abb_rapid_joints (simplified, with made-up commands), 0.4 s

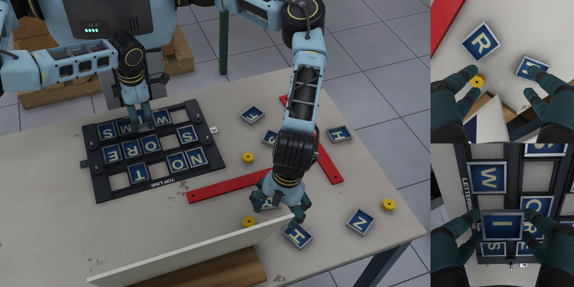R joints 93 6 -104 125 -96 78 -72, 231 38 63, 1 -1 -100, 98 19 1, 55, tips 19 -36 131, 19 36 131, -19 36 131, -19 -35 131. L joints 95 48 -108 71 99 -78 -104, 559 338 67, -1 -1 -100, 58 81 -2, 66, tips 19 41 131, 19 -41 131, -19 -41 131, -19 41 131. Torso joints 706. Base. Camera 1016 137 900, -62 8 -78, 13 99 0
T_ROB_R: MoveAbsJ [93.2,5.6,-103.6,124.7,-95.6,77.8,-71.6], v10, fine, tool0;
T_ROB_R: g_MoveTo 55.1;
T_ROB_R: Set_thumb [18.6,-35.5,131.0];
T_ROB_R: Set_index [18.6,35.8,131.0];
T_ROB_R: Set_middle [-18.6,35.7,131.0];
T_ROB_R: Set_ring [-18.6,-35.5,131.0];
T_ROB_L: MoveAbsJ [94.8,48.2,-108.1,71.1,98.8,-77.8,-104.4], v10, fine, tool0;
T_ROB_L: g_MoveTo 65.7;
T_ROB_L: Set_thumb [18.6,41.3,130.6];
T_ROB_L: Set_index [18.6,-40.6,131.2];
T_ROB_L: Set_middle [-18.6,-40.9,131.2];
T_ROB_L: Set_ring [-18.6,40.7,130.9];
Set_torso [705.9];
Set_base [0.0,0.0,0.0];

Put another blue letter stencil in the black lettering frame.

T_ROB_R: MoveAbsJ [92.1,2.4,-104.2,125.4,-96.8,77.4,-67.5], v60, fine, tool0;
T_ROB_R: g_MoveTo 40.0;
T_ROB_R: Set_thumb [18.6,-32.5,130.2];
T_ROB_R: Set_index [18.6,31.1,130.4];
T_ROB_R: Set_middle [-18.6,31.0,130.3];
T_ROB_R: Set_ring [-18.6,-30.6,130.4];
T_ROB_L: MoveAbsJ [90.2,40.7,-107.4,49.3,101.5,-76.8,-138.1], v300, fine, tool0;
T_ROB_L: g_MoveTo 65.8;
T_ROB_L: Set_thumb [18.6,41.5,130.6];
T_ROB_L: Set_index [18.6,-40.9,131.2];
T_ROB_L: Set_middle [-18.6,-40.7,131.2];
T_ROB_L: Set_ring [-18.6,41.5,130.9];
